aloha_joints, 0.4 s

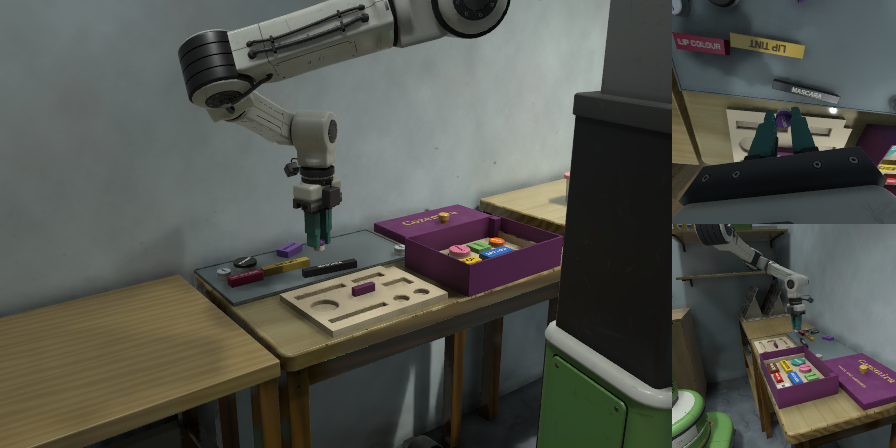R joints -77 78 120 111 -66 -68 109, 645 123 94, 0 1 -100, 49 -87 -1, 22. Torso joints 484. Base. Camera -523 523 535, 89 -33 -31, -36 -93 -2
[-1.343, 1.364, 2.091, 1.936, -1.157, -1.185, 1.899, 0.23, 0.484, 0.000, 0.000, 0.000]

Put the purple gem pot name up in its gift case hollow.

[-1.187, 1.228, 2.029, 2.049, -1.040, -1.361, 1.389, 0.21, 0.484, 0.000, 0.000, 0.000]
